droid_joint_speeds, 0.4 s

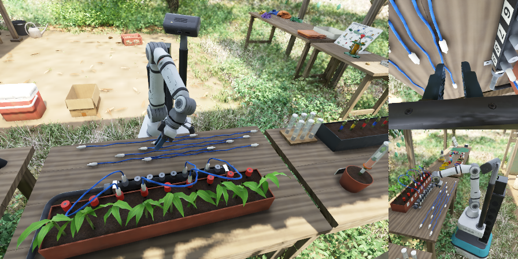R joints -26 4 105 -34 77 -61, 486 75 102, 20 -51 -84, 98 16 14, 23. Torso joints 186. Base. Camera 1111 208 726, -77 3 -64, -2 100 6

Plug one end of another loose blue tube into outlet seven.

[-0.13, 0.10, 0.33, -0.39, -0.06, 0.07, 0.79, 0.000, 0.000, 0.000, 0.000]
